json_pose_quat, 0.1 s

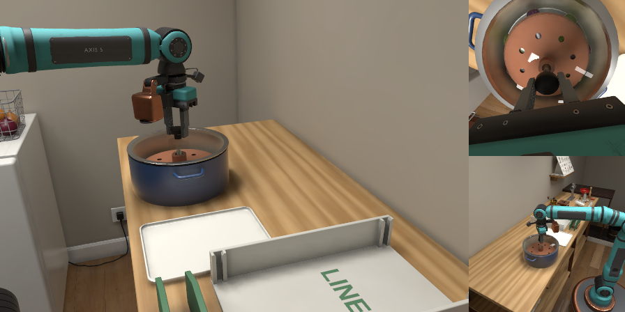R 594 14 1019, 0 0 -100, 46 -89 0, 39. Camera 192 -942 1381, 48 79 -39, 85 -53 -2
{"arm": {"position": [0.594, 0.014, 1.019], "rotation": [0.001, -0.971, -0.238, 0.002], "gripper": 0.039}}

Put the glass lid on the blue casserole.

{"arm": {"position": [0.594, 0.014, 1.014], "rotation": [0.001, -0.971, -0.238, 0.001], "gripper": 0.029}}
